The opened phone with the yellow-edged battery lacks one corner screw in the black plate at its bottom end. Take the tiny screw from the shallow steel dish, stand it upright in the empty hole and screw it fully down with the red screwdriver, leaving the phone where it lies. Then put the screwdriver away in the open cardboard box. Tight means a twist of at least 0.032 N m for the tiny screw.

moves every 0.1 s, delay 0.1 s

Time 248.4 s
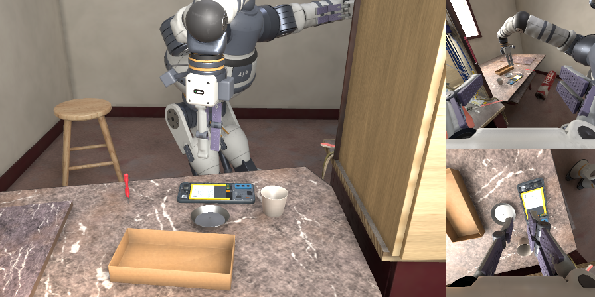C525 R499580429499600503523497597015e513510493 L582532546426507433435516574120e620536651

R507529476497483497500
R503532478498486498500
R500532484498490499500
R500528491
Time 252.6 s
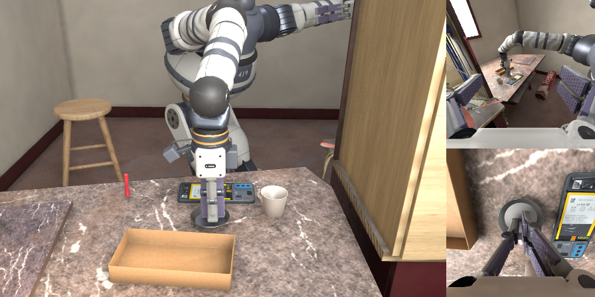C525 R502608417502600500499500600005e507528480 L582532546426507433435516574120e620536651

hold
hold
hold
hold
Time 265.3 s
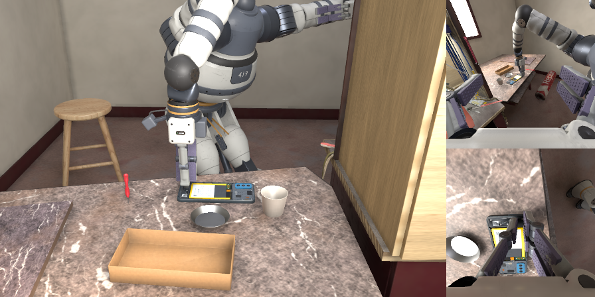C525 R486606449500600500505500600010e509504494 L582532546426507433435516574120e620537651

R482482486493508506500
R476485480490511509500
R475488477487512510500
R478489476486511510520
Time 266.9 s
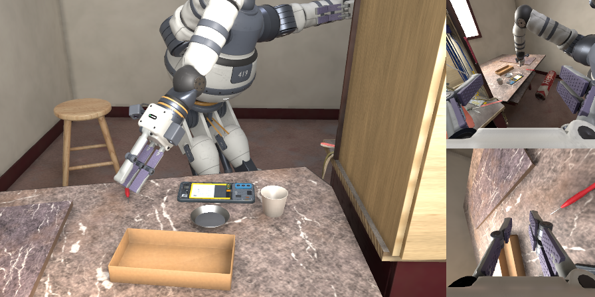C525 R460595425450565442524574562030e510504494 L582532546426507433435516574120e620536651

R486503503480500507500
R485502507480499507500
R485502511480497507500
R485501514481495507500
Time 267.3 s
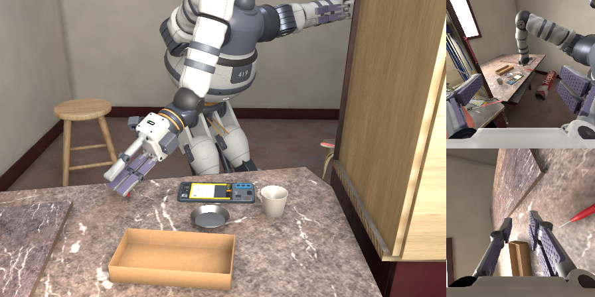C525 R454595426444542429516590541030e504509487 L582532546426507433435516574120e620536651

R486500517481493506500
R487499519482491505500e497539482
R489498522483489504500
R491498524485487504500
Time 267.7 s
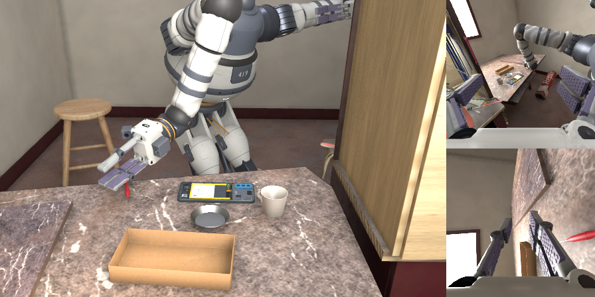C525 R449595432449519416507598518030e504522481 L582532546426507433435516574120e620536651

R494497527486485503500
R496498528489483502500e497555491
R498498528492481501500e499559496
R499500528495480502500e503567503
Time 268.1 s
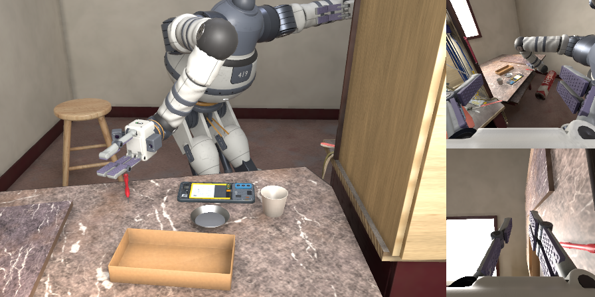C525 R447594442466501406503600501030e502540476 L582532546426507433435516574120e620537651

R500502529498480502500e518584520
R502505529501480502500e526600541
R503508529505481501500e519603557
R503510528507482501500e502594563
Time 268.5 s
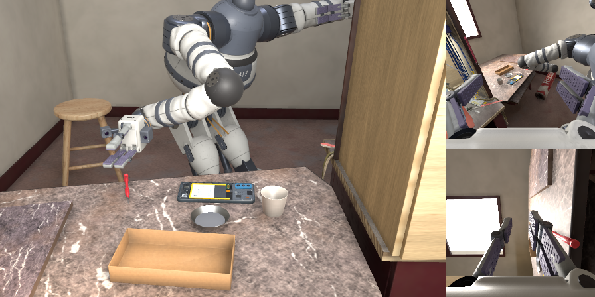C525 R447595453492499400502600499030e508570482 L582532546426507433435516574120e620536651

R501513528509483502500e486580565
R500516528511484503500e476566563
R497521525511487503500e473549555
R496525520508490503500e478535547
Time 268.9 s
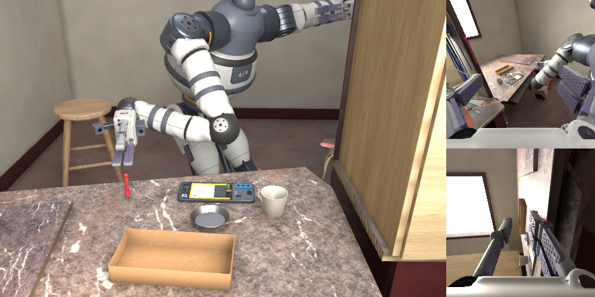C525 R448600464515513402499599513030e504602506 L582531546426507433435516574120e620536651

R497525510501494501500e490521538
R500521502494497500500e501511529
R501513498493500499500e505504516
Re504501507
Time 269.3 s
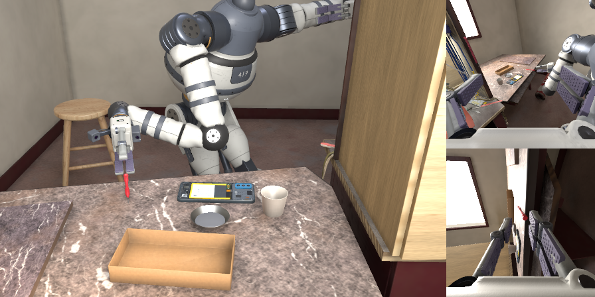C525 R447609469525517405496599516030e499612521 L582532546426507433435516574120e620537651

hold
hold
hold
R501501498495500499496e501501506
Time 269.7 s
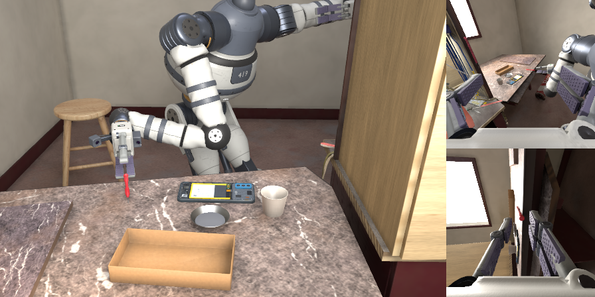C525 R447611469524514404497599513030e500612523 L582532546426507433435516574120e620537651

R502503496490499497500e502502511
R503504493490499497500e503501508
R503504490493500498500e504499501
R503502489496501499500
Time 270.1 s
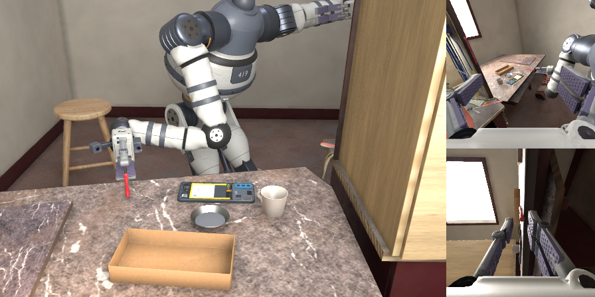C525 R448612467526502403500600502026e500613526 L582532546426507433435516574120e620537651

R503501489498500500490
R503501489
R503500488
R503500489
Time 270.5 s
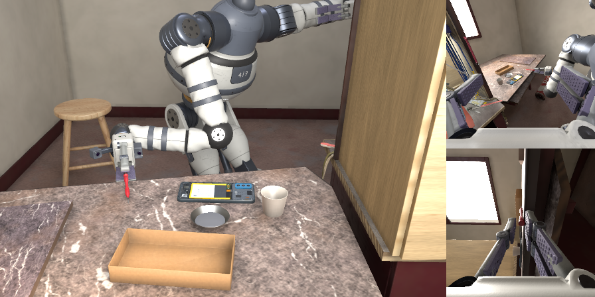C525 R449612463526500403500600500016e501612524 L582532546426507433435516574120e620537651

R502500492
R501500496
hold
hold
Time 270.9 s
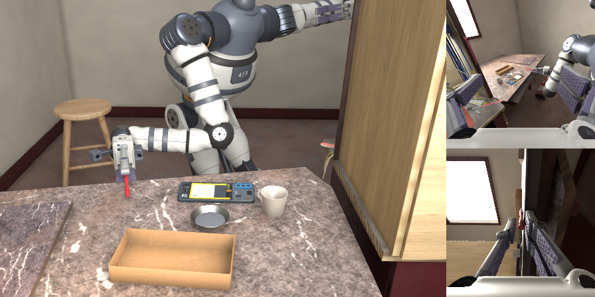C525 R450612460526500403500600500016e502611522 L582532546426507433435516574120e620537651

R500500500500501500491
hold
hold
hold
hold
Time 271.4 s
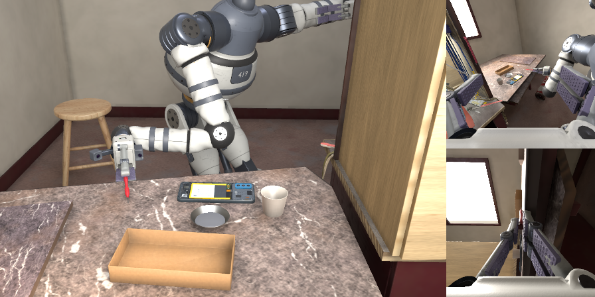C525 R450612460525500403500600500006e503611522 L582532546426507433435516574120e620537651

hold
R500500500500499500497
hold
hold
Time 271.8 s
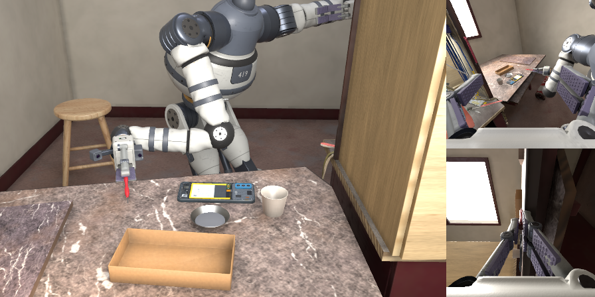C525 R450612460525500403500600500005e502611522 L582532546426507433435516574120e620537651

R500500500500500500506
hold
hold
hold
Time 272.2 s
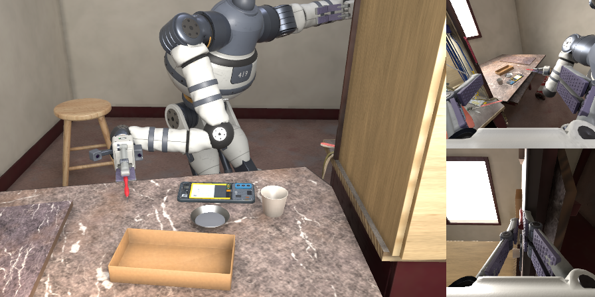C525 R450612460526500403500600500012e502611522 L582532546426507433435516574120e620537651

R500500500500500500495
hold
hold
hold
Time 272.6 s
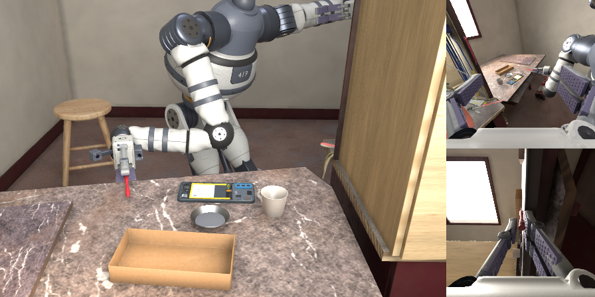C525 R450612460526500403500600500012e502611522 L582532546426507433435516574120e620537651

hold
hold
hold
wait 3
R500495501500501500500
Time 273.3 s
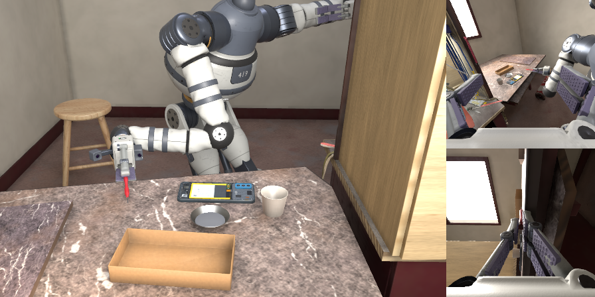C525 R450612460526500403500600500006e502611522 L582532546426507433435516574120e620537651

R500488500500502500500
R501481496498505500500
R502477490497509500500
R503476484496514499500
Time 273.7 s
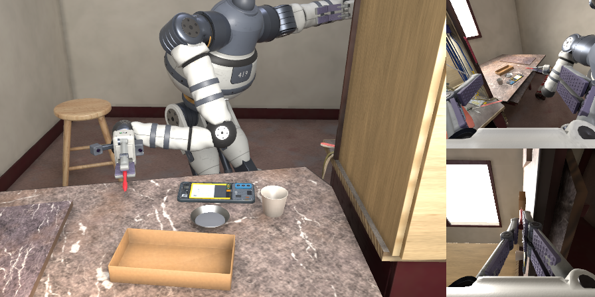C525 R450607459521499402500600499006e504610521 L582532546426507433435516574120e620537651

R503476481495518499500
R503479481496520497500
R503481481498521496500e543450477
R504484482500521494500e541437470
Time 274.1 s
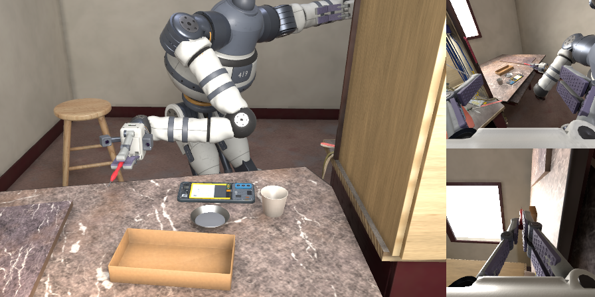C525 R451598452498494400501600494006e517600516 L582532546426507433435516574120e620537651

R506487483503520493500e536426468
R508489483505519492500e530418472
R510491482508518492500e522413478
R512493481510517491500e513408484
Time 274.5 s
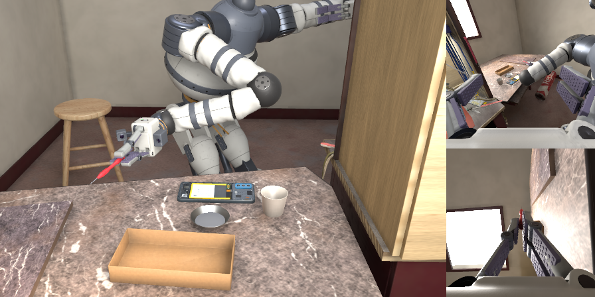C525 R453593445471499404509600496006e531573505 L582532546426507433435516574120e620537651

R514493481512515491500e503408490
R516492481514513491500e493408495
R517491482515511491500e487414502
R518490483517510491500e486427511
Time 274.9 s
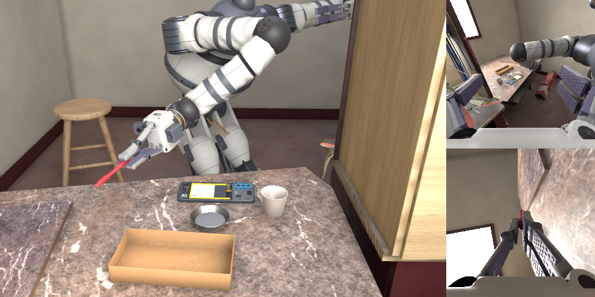C525 R459591438454518413520598509006e534539500 L582532546426507433435516574120e620536651

R516490486518508492500
R515489489518507492500
R513488492519507492500
R512488495519506491500
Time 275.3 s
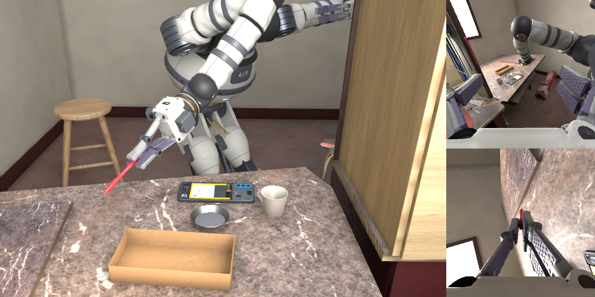C525 R465587433448542426532590528006e530516506 L582532546426507433435516574120e620537651

R511489498519505490500
R510490502519504490500
R510491505518503490500
R510492508518503489500
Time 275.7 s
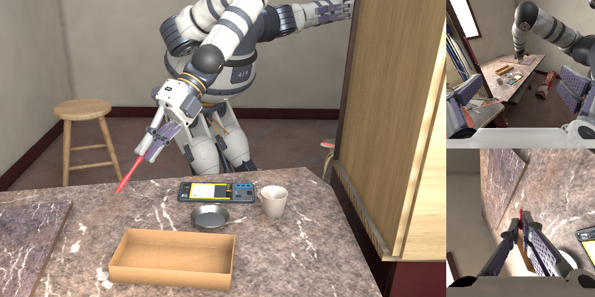C525 R469582432450565443545576547006e528507511 L582532546426507433435516574120e620537651

R511493510518503488500
R511493511518502488500
R512493513517501487500
R512493514516501486500
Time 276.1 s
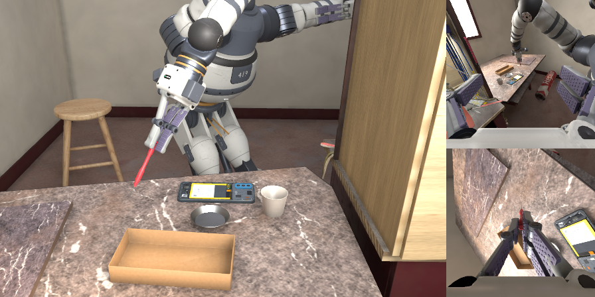C525 R473579436460583462556555561006e523500512 L582532546426507433435516574120e620537651

R513493515516501485500
R513493515515502485500e484491494
R514493516515502485500e490497493
R514493517514501484500e494500492
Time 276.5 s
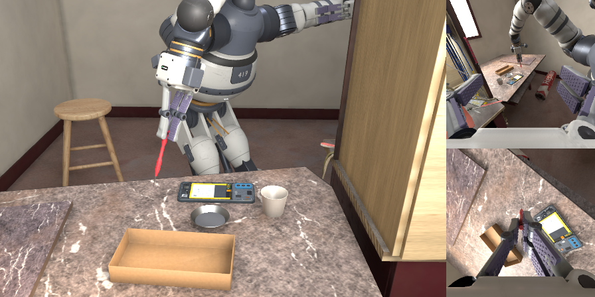C525 R478576442477595480566530569006e514494511 L582532546426507433435516574120e620537651

R514494517514501484500e494501491
R511500515511502486500e496504489
R509508511509502489500e498508488
R505514507505501493500e501509490
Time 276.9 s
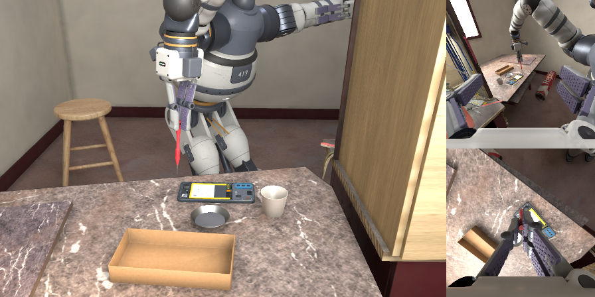C525 R483574448495600497570506571006e513494508 L582532546426507433435516574120e620536651

R502514503503497497500e505510492
R500509501501482499500e509511494
R499504500500466500500e513514496
R500501500500455500500e512512498
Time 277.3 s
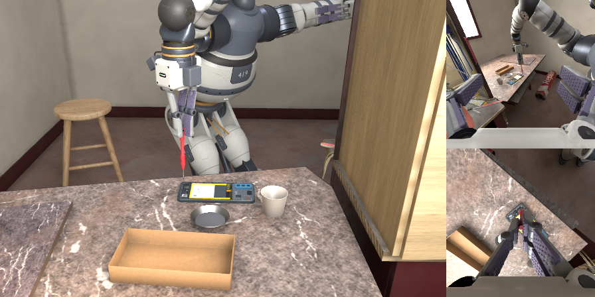C525 R484578449500600500560500580006e514498505 L582532546426507433435516574120e620536651

R500500500500452500500e505505499
R500500500500451500500e501501500
R500501500500454500500e497497501
R500500500500469500500
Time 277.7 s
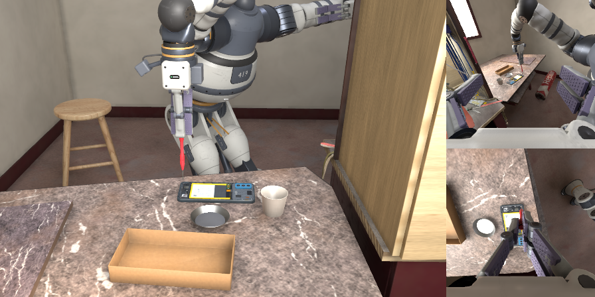C525 R484578449500600500500500600006e517500505 L582532546426507433435516574120e620537651

hold
hold
hold
hold
R501501500
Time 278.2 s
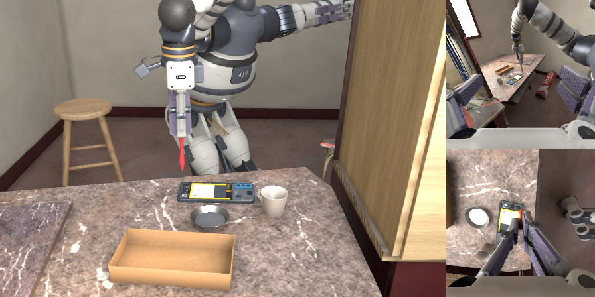C525 R484578449500600500481500598006e516499505 L582532546426507433435516574120e620537651

R501503499
R501504499
R500503499
R500503500
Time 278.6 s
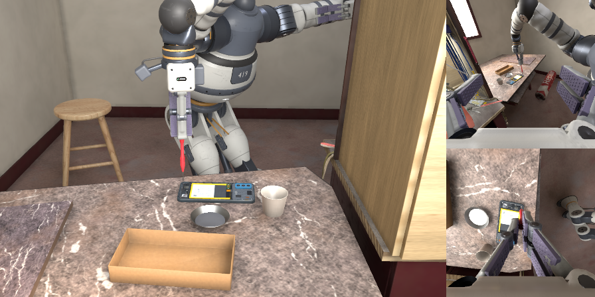C525 R484579449500600500481500598006e516500504 L582532546426507433435516574120e620537651

hold
R500503500
R500502500
R500503500
